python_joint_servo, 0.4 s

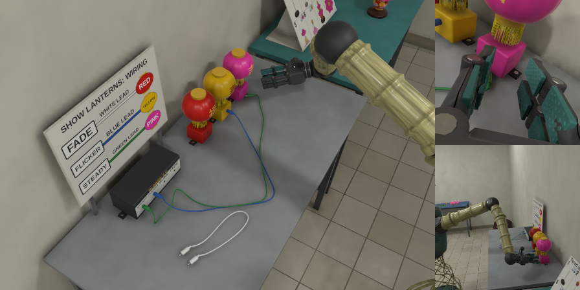R joints 123 44 -66 94 -55 89 -139, 448 -983 80, 93 -18 -32, -19 -98 0, 39. Torso joints 569. Base. Camera 823 272 1142, -10 -66 -75, -99 13 1
arm.servo_j([2.145, 0.761, -1.144, 1.633, -0.962, 1.546, -2.426])
arm.gripper.move(0.039)
torso.move(0.569)
base.move(0.000, 0.000, 0.000)

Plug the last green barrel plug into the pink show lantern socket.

arm.servo_j([2.128, 0.715, -1.074, 1.620, -0.986, 1.518, -2.431])
base.move(0.010, 0.000, -0.057)
